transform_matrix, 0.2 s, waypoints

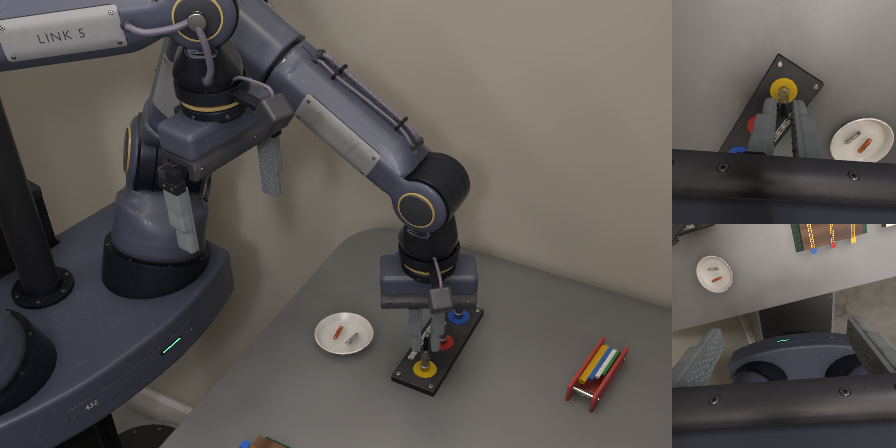R 375 41 304, 0 0 -100, 0 -100 0, 110. L 509 208 65, 0 0 -100, -80 -60 0, 13. Camera 899 -397 782, -53 60 -60, 77 63 -4
right matrix: 1.000 0.000 -0.002 0.375 0.000 -1.000 -0.001 0.041 -0.002 0.001 -1.000 0.304; gripper: 0.110
left matrix: 0.602 -0.799 -0.003 0.509 -0.799 -0.602 0.002 0.208 -0.004 0.001 -1.000 0.065; gripper: 0.013

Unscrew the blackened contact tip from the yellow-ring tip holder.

right matrix: 1.000 0.000 -0.001 0.375 0.000 -1.000 -0.001 0.041 -0.001 0.001 -1.000 0.304
left matrix: 0.148 -0.989 -0.003 0.510 -0.989 -0.148 0.003 0.207 -0.003 0.002 -1.000 0.066
